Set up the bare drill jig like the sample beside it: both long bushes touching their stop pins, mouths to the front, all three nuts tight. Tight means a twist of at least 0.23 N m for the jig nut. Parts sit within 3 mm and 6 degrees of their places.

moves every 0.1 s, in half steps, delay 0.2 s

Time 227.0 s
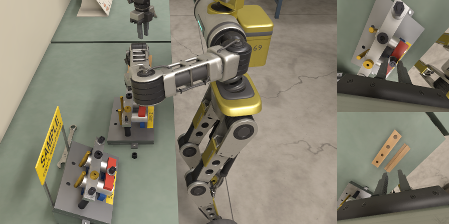C540 R467689610500600500560500580028e515637663 L471705511500600500593500536025e483636441

L500500500500408500500e500502500
L499500502500390500500
L499500502500388500500
L500500500500386500500
L500500500500386500500e500502500
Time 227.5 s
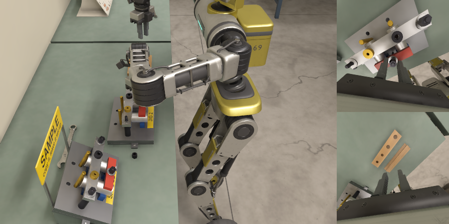C540 R467689610500600500560500580028e515637663 L471705511500600500558500582025e483636441

L500500500498386499500
L500500500498386499500
L500500500500386500500
L500500500500386500500
L500500500500386500500e501504498
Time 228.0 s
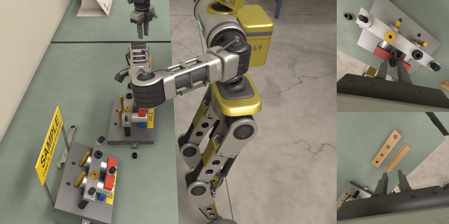C540 R467689610500600500560500580028e515637663 L471705511500600500454500589025e483638441

L500502500500386500500
L500500500500388500500
L500500500500388500500
L500500500500386500500e501506498
L500500500500386500500
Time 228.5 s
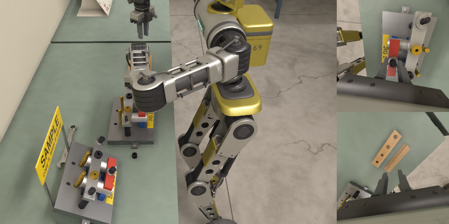C540 R467689610500600500560500580028e515637663 L471705511500600500400500501025e483641440

L500500500500386500500
L500500500500386500500e501504498
L500500500500386500500
L500500500500386500500
L500502500500386500500
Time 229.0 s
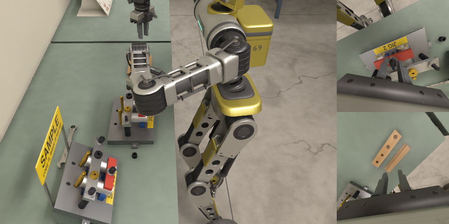C540 R467688610500600500560500580028e515637663 L471705511500600500453500412025e484643440

L500500500500386500500
L500500500500386500500e502508497
L500500500500394500475
L500500500500434500500
hold
